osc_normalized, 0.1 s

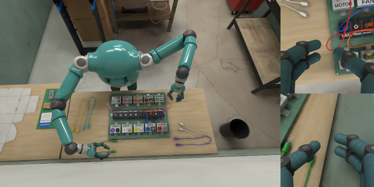R 652 -57 957, 10 80 -59, 87 22 44, 21, tips 0 -20 146, 12 19 147, -12 18 147. L 326 421 1063, 33 -1 -94, -17 -98 -5, 20, tips 0 19 146, 12 -18 147, -12 -18 147. Base. Camera 639 172 1951, -38 1 -93, 3 100 -1

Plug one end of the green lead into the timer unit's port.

[-0.003, 0.009, -0.119, 0.000, 0.000, 0.000, 0.67, 0.000, 0.000, 0.000, 0.000, 0.000, 0.000, 0.000, 0.000, 0.000, 0.000, 0.000, 0.000, 0.000, 0.000, 0.000, 0.69, 0.000, 0.000, 0.000, 0.000, 0.000, 0.000, 0.000, 0.000, 0.000, 0.000, 0.000, 0.000]
